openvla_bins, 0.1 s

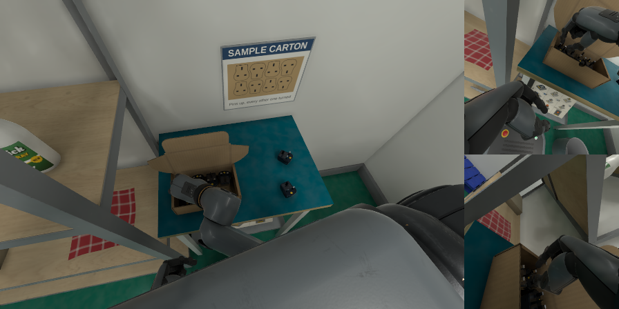R -155 111 653, -16 7 98, -92 -38 -12, 4, tips 17 32 124, 25 61 125, 6 44 75, -13 40 66. L -112 334 585, 80 10 59, 53 34 -78, 4, tips 17 -32 123, 25 -61 125, 6 -44 75, -13 -40 67. Base. Head -21 57. Camera 1491, 0 -54 -84

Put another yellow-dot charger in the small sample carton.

142 120 123 128 128 128 11 128 128 128 128 128 128 128 128 128 128 128 128 128 128 128 128 128 128 12 128 128 128 128 128 128 128 128 128 128 128 128 128 128 128 128 128
